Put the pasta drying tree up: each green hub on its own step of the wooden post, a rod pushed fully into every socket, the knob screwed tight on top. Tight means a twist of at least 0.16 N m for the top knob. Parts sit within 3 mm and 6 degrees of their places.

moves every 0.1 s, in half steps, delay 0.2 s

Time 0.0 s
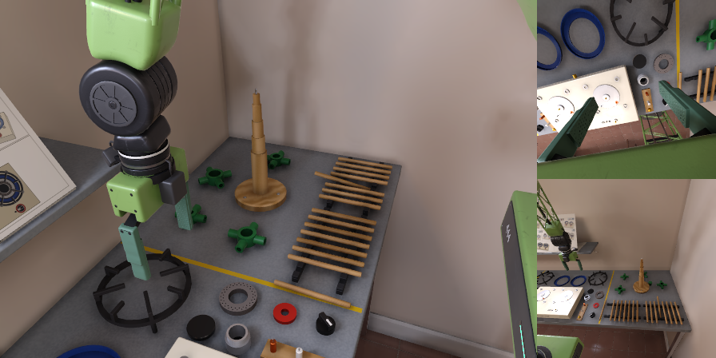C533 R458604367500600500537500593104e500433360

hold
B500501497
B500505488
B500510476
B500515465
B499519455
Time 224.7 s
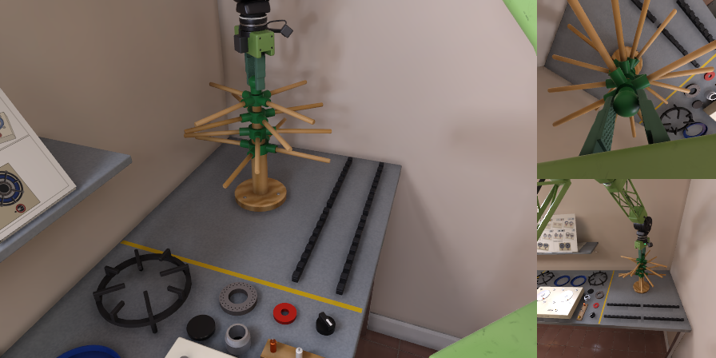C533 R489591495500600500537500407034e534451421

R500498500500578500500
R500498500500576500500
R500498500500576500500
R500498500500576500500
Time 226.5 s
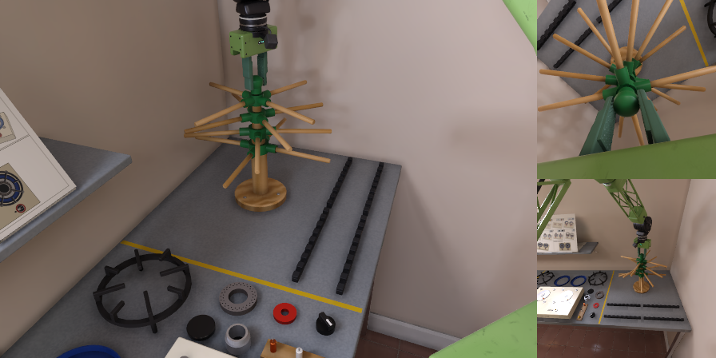C533 R489591495500600500429500429034e534451421

hold
R500502500500492500500
R500500500500468500500
R500500500500444500500
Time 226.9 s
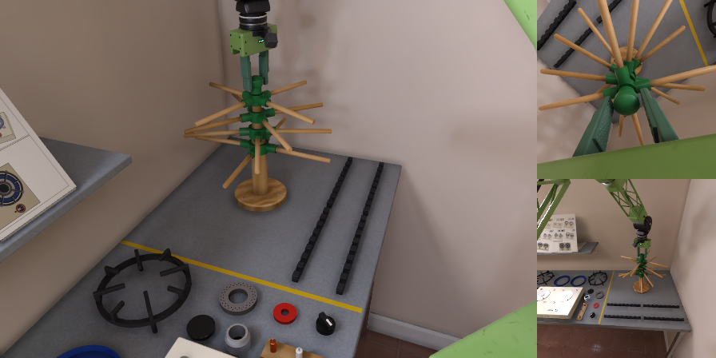C533 R489591495500600500430500429044e534450421

R500500500500430500500
R500500500500424500500
R500500500500422500500
R500500500500422500500
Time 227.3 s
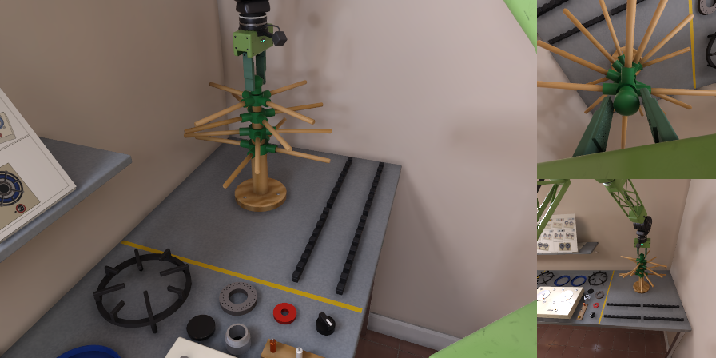C533 R489591495500600500468500405044e534450421

R500500500500422500500
R500500500500422500500
R500500500500424500500
R500500500500424500500
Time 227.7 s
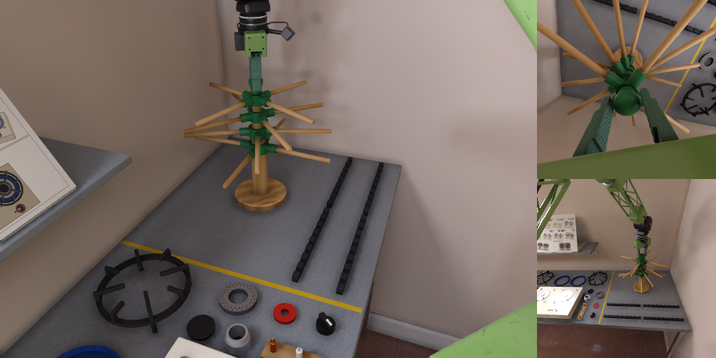C533 R489591495500600500527500404044e534451421

R500500500500422500500
R500500500500422500500
R500500500500422500500
R500500500500422500500
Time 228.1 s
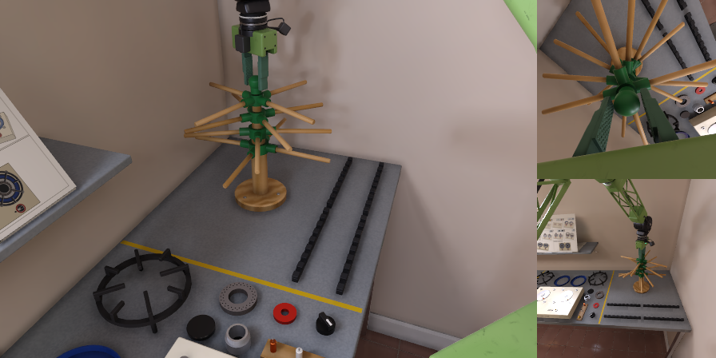C533 R489591495500600500577500436044e534451421

R500500500500422500500
R500500500500422500500
R501500498500422500500
R501500498500420500500
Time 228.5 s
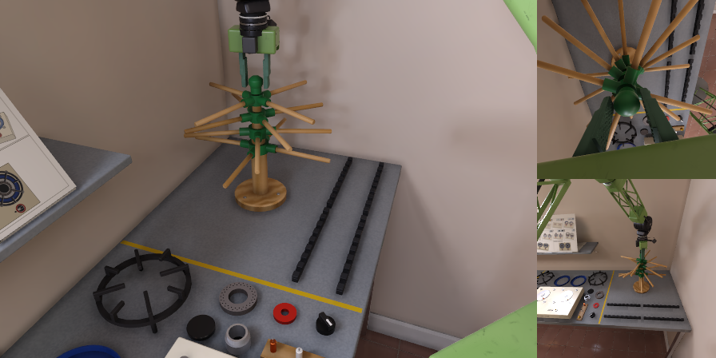C533 R489591495500600500600500492044e534451421

R500500500501418498500
R499500502501420498500
R500500500500420500500
R500500500500420500500
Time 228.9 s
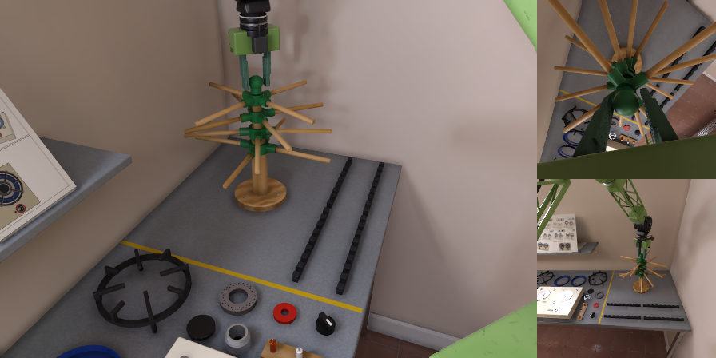C533 R489591495500600500586500552044e534451421

R500500500500420500500
R500500500500420500500
R500500500500422500500
R500500500500422500500
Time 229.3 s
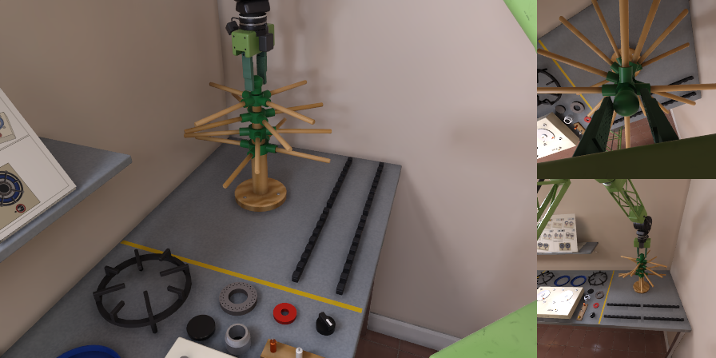C533 R489591495500600500539500592044e534451421

R500500500500422500500
R500500500500422500500
R500500500500424500500
R500500500500424500500
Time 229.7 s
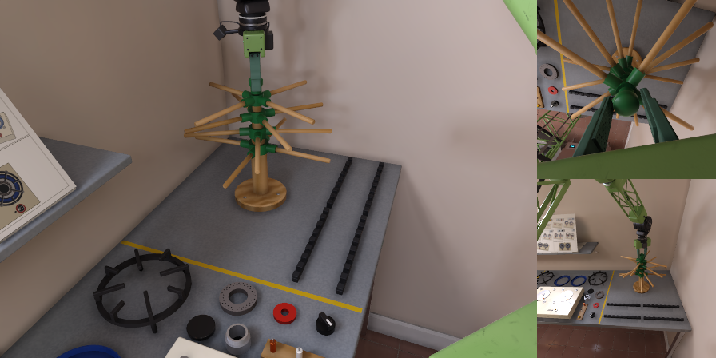C533 R489591495500600500480500598044e534451421

R500500500500422500500
R500500500501422498500
R500500500501422498500
R500500500500422500500
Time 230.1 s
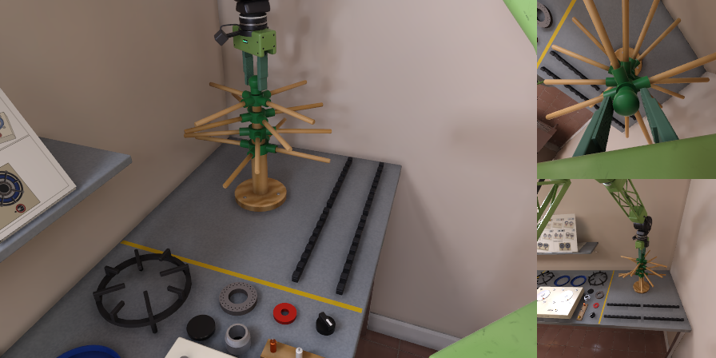C533 R489591495500600500428500569044e534451421

R500500500500422500500
R500500500500424500500
R500500500500426500500
R500500500500432500500
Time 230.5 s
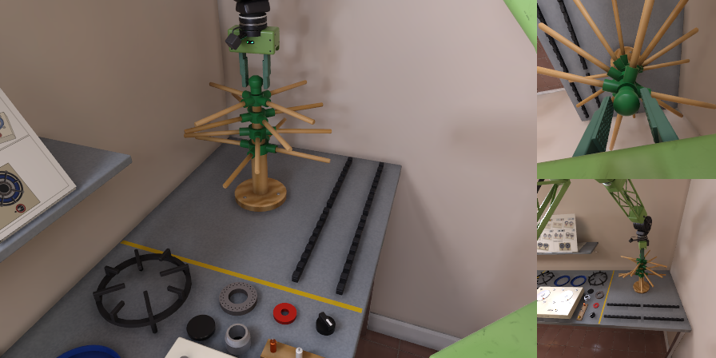C533 R489591495500600501401500515044e534451421

R500500500500448500500
R500500500500474500500
hold
hold
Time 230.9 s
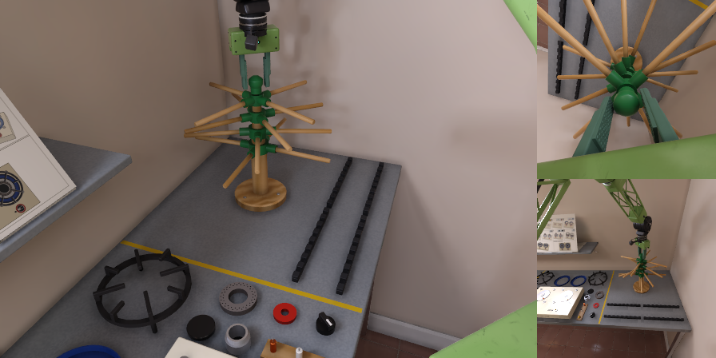C533 R489591495500600500404500471044e534450421

hold
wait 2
R499502502
hold
hold
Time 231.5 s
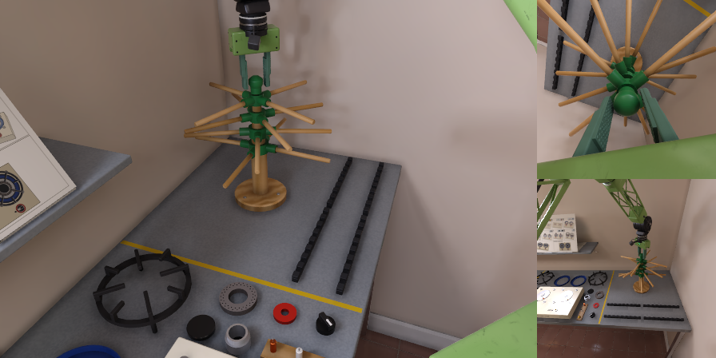C533 R489591495500600501404500470044e534451421

hold
R501500498500500500460
R500500500500500500460
R500500500500500500460
R500500500500500500463
hold
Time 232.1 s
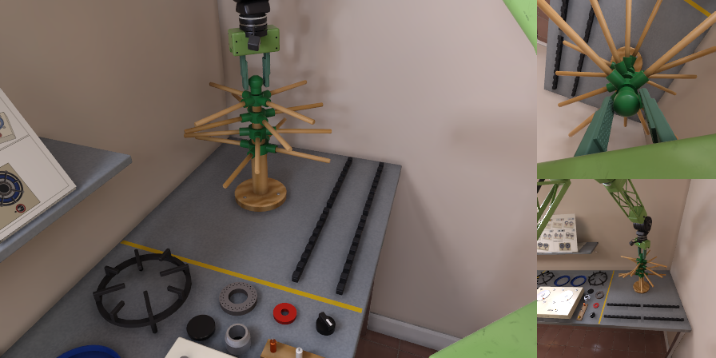C533 R489591495500600501404500470035e534451421

hold
R500500500500504500500
R500500500500524500500
R500500500500550500500
